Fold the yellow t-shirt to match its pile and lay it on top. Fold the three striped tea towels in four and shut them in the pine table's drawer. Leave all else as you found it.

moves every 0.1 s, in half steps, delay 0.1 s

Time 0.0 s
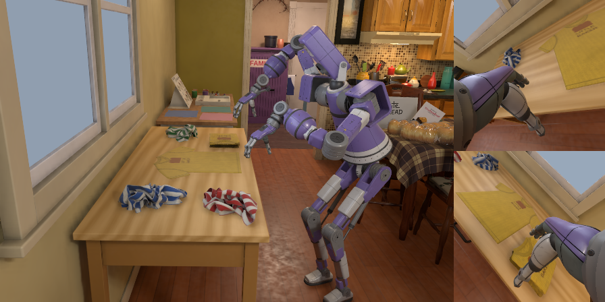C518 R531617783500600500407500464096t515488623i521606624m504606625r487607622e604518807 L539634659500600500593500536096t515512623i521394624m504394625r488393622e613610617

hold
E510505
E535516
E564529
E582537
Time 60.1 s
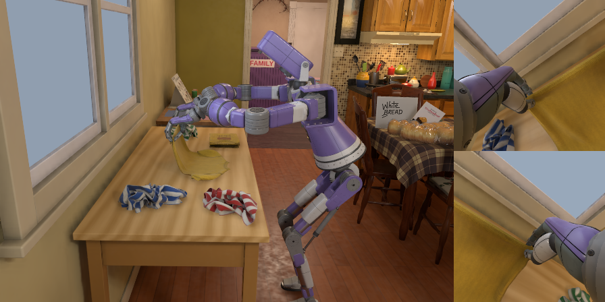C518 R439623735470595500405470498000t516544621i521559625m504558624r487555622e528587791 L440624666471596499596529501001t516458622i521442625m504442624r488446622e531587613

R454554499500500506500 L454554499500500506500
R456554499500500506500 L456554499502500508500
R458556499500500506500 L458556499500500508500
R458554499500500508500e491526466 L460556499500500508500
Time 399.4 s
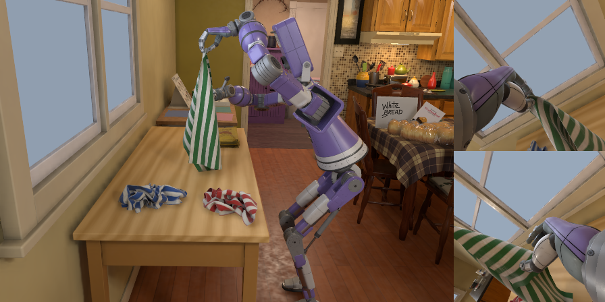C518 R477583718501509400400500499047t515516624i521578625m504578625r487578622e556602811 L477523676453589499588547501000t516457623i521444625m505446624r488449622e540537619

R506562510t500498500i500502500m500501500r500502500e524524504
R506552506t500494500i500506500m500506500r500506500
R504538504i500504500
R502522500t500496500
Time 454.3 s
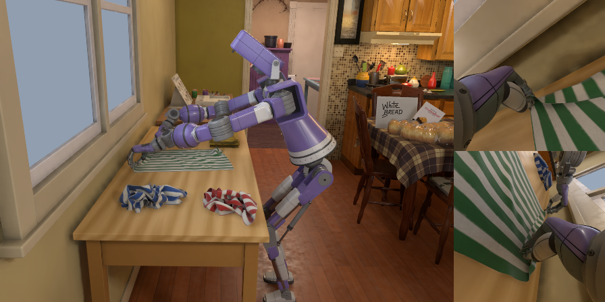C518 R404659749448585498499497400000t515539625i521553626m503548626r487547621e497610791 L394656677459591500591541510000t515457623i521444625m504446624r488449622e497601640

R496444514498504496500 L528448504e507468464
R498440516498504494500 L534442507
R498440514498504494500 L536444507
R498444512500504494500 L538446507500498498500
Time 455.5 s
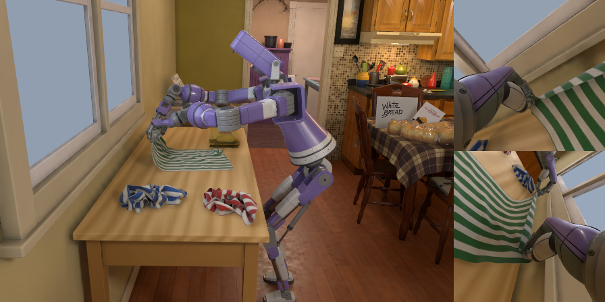C518 R411626756459591500490495401000t515539625i521553626m503548626r487547621e498596804 L419624681459591499591541511000t515457623i521444625m504446624r488449622e505586622

R544458509498504492500 L554462505e514478480
R550460509498504492500 L554462507e512476484
R550462509498504494500 L554466505e512482486
R544470507498502494500 L546474505e510484488
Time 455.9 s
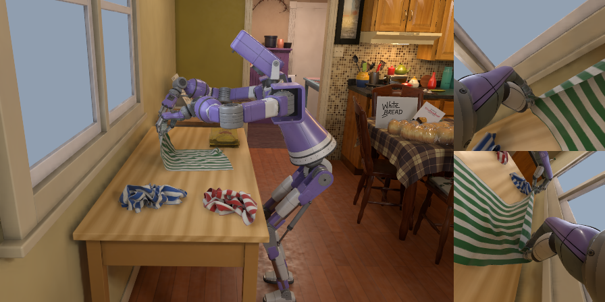C518 R419618758463593500487494401000t515539625i521553626m503548626r487547621e501594810 L429618682459591499591541511000t515457623i521444625m504446624r488449622e507583619

R532480504 L532482502e508490490
R516490502500502496500 L516492502
hold
R500502500
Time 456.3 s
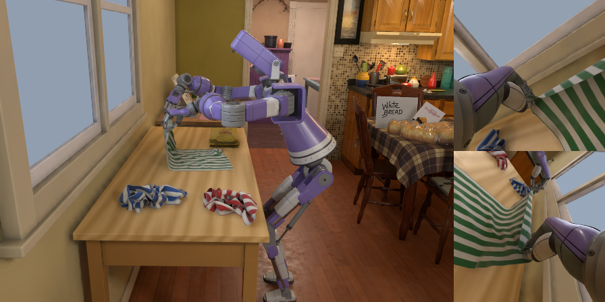C518 R425614759466594500485494401000t515539625i521553626m503548626r487547621e504593814 L435614683459591499591541512000t515456623i521444625m504446624r488449622e509581617

hold
hold
hold
B497500500
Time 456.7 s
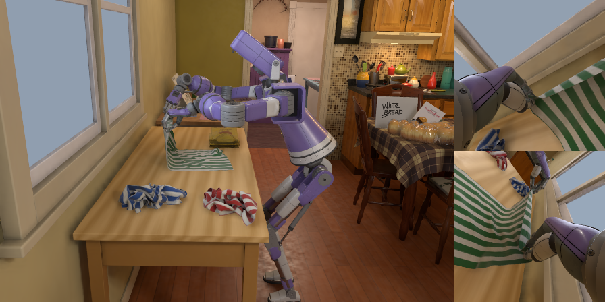C518 R425614759466594500485494401000t515539625i521553626m503548626r487547621e504593814 L435614683459591499591540512000t515456623i521444625m504446624r488449622e509581617

B487498500
B471497500
B455495500
B446494500
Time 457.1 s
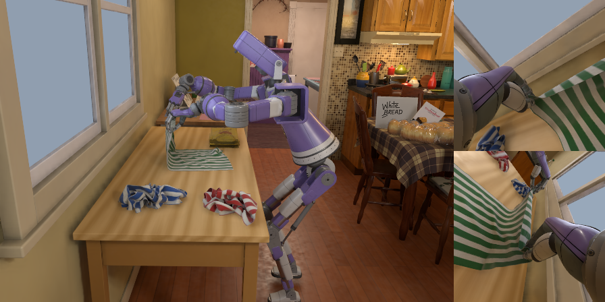C518 R434615760466594500485494401000t515539625i521553626m503548626r487547621e514593815 L444615684460592499591540511000t515456623i521444625m504446624r488449622e519581618

B447494500
L500500500 B456495500
B470496500
hold
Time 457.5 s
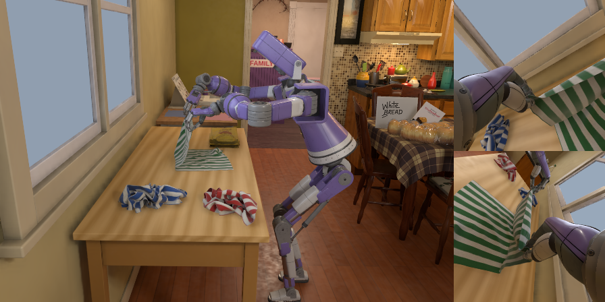C518 R453614762465594500485494401000t515539625i521553626m503548626r487547621e529593818 L463614686459591499591541511000t515456623i521444625m504446624r488449622e534581620

hold
hold
hold
hold
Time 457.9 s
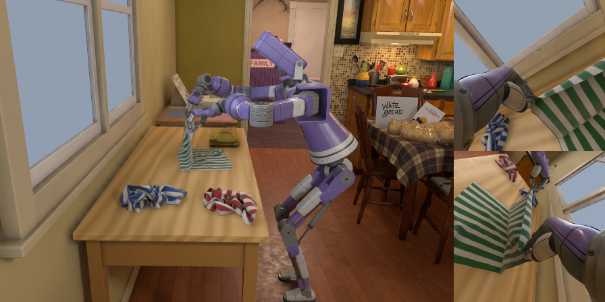C518 R453615762466594500485494401000t515539625i521553626m503548626r487547621e532593818 L463615686460591499591540512000t515456623i521444625m504446624r488449622e537581621

hold
hold
hold
R500500500
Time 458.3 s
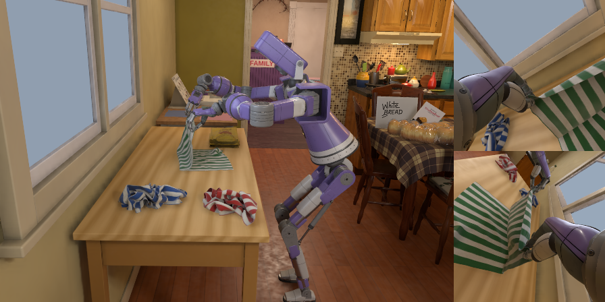C518 R454614762466594500485494401000t515539625i521553626m503548626r487547621e532593818 L463614687459591499591540511000t515456623i521444625m504446624r488449622e537581621

hold
hold
hold
hold
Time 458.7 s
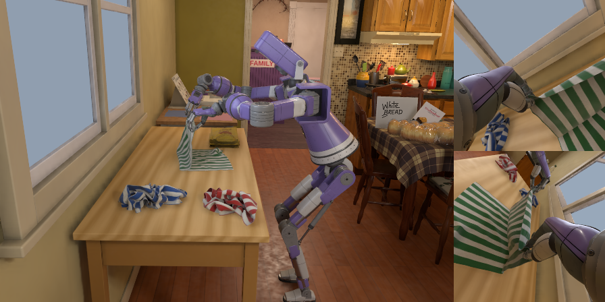C518 R454614762466594500485494401000t515539625i521553626m503548626r487547621e533593818 L463614687459591499591540511000t515456623i521444625m504446624r488449622e538581621

hold
hold
R502500500 L502500500
R512506502500502500500 L512506502
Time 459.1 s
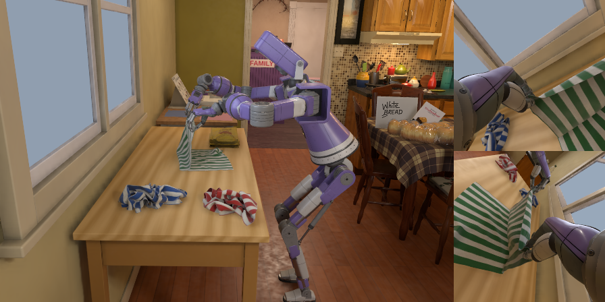C518 R454614762466594500485494401000t515539625i521553626m503548626r487547621e533593818 L464614687459591499591540511000t515456623i521444625m504446624r488449622e538581621

R522512504498504498500 L524512502500500502500
R538520505498506498500 L538522505500500504500
R548524507498506498500 L548528505500500504500
R552528507498506498500 L552534507500500504500
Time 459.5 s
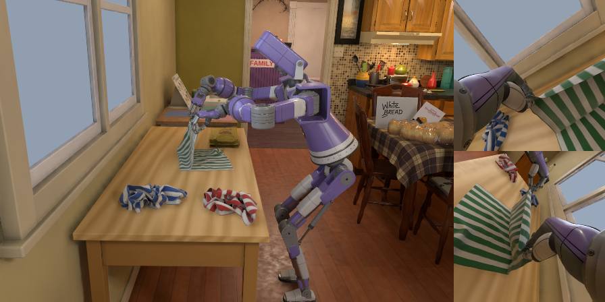C518 R461618763467594500481493402000t515539625i521553626m503548626r487547621e538596824 L471618687457590499590542511000t515457623i521444625m504446624r488449622e539584619

R550530507496508498500 L552534507500500504500
R548532505496508498500 L552536505500500504500e510518492
R548534505498508496500 L550538505e508518496
R548536503498508496500 L550540505502500504500e508524498
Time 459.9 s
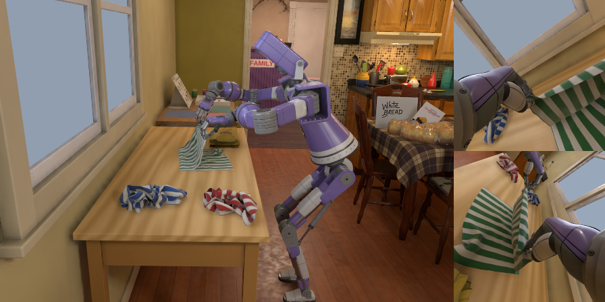C518 R471624764468595500476492403000t515539625i521553626m503548626r487547621e547598830 L481625689455589499589545511000t515457623i521444625m504446624r488449622e541588618

R546538503498508496500 L548542507
R544538501500510496500 L546542507500500504500
R540538501502512494500 L546542507500500506500
R538540499504514492500 L544544505500500506500
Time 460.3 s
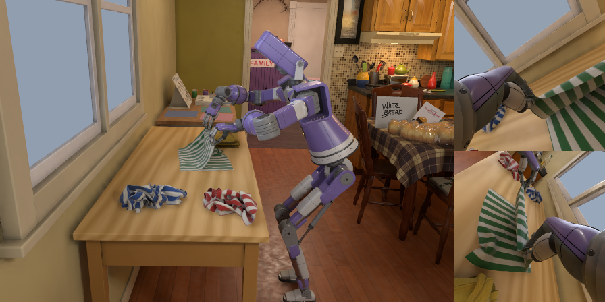C518 R480632765471596502469492405000t515539625i521553626m503548626r487547621e554600835 L491634690452587500587548512000t515457623i521444625m504446624r488449622e543595618

R538542499504514492500 L544548505500500506500e506534506
R538544499506514492500 L542548505498500506500
R536546501506514492500 L540550505500500506500
R534548501506514492500 L538552505500500504500
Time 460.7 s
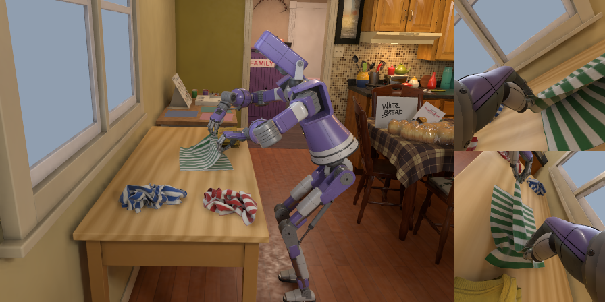C518 R487640765476597508460497408000t515539625i521553626m503548626r487547621e557601836 L498642691448585499585552512000t515457623i521444625m504446624r488449622e544600619

R530546498504512494500 L536552505500500504500
R530550498504508496500 L534554505500500506500e508538514
R526552498502504498500 L530552502500500506500e508534514
R520544498 L524544502500500506500e506530512
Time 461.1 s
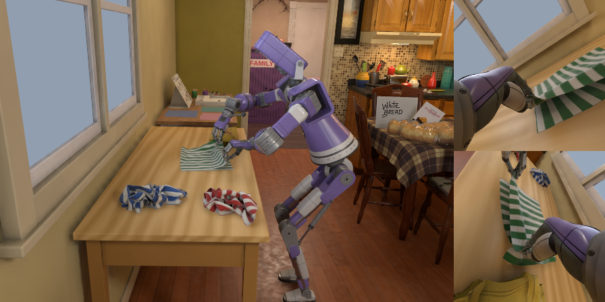C518 R495652765480597512453502412000t515539625i521553626m503548626r487547621e561604837 L506654692444583499582555512000t515457623i521444625m504446624r488449622e546611622

R514532498e508502502 L516534502e506524510
R506518498 L508518502500500502500
R502506500
hold
